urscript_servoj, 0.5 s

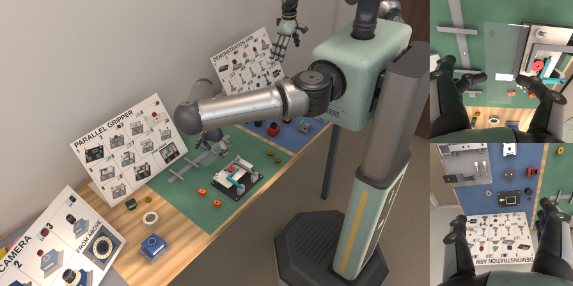R joints 138 37 -123 122 -70 31 79, 447 -188 343, 0 0 -100, 0 100 0, 126, tips 0 -75 145, 23 74 147, 0 74 147, -23 74 147. L joints 90 59 -108 115 -74 -7 145, 440 306 100, -1 0 -100, -100 -1 1, 47, tips 0 34 131, 23 -83 142, 0 -31 132, -23 -86 142. Torso joints 769. Base. Camera -354 990 1098, 56 -49 -67, -71 -69 -9
servoj([2.4125, 0.6477, -2.1426, 2.1228, -1.2172, 0.5408, 1.3808]) # right
rq_move(0) # right
set_thumb([0.000, -0.075, 0.145]) # right
set_index([0.023, 0.074, 0.147]) # right
set_middle([0.000, 0.074, 0.147]) # right
set_ring([-0.023, 0.074, 0.147]) # right
servoj([1.5675, 1.0305, -1.8803, 2.0046, -1.2924, -0.1294, 2.5377]) # left
rq_move(159) # left
set_thumb([0.000, 0.034, 0.131]) # left
set_index([0.023, -0.083, 0.142]) # left
set_middle([0.000, -0.031, 0.132]) # left
set_ring([-0.023, -0.086, 0.142]) # left
set_torso([0.769])
set_base([0.000, 0.000, 0.0000])

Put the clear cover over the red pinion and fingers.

servoj([2.4189, 0.6534, -2.1380, 2.1371, -1.2184, 0.5405, 1.3905]) # right
servoj([1.5698, 1.0389, -1.8798, 2.0191, -1.2938, -0.1338, 2.5436]) # left
rq_move(189) # left
set_thumb([0.000, 0.031, 0.130]) # left
set_middle([0.000, -0.027, 0.130]) # left
set_base([-0.056, -0.003, 0.0016])
